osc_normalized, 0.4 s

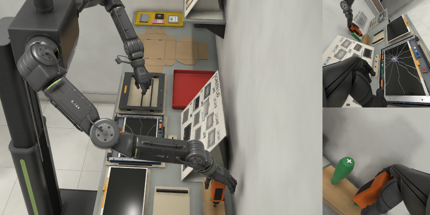R 678 -325 172, 0 0 -100, 100 8 0, 71, tips 12 -2 104, 18 81 106, 3 82 105, -10 82 102, -24 82 89. L 356 200 168, 0 0 -100, -51 86 0, 20, tips 14 -17 90, 14 -62 92, 5 -37 62, -8 -33 56, -18 -33 50. Base. Camera 510 -1317 1340, -3 77 -64, 100 5 2

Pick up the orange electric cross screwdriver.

[0.000, 0.000, 0.000, 0.000, 0.000, 0.000, -0.43, 0.000, 0.058, 0.000, 0.000, -0.043, -0.002, 0.000, -0.043, 0.000, 0.001, -0.038, 0.000, 0.000, -0.019, 0.007, 0.000, 0.000, 0.000, 0.000, 0.000, 0.000, 0.50, 0.000, 0.000, 0.000, 0.000, 0.000, 0.000, 0.000, 0.000, 0.000, 0.000, 0.000, 0.000, 0.000, 0.000, 0.000, 0.000, 0.000, 0.000]
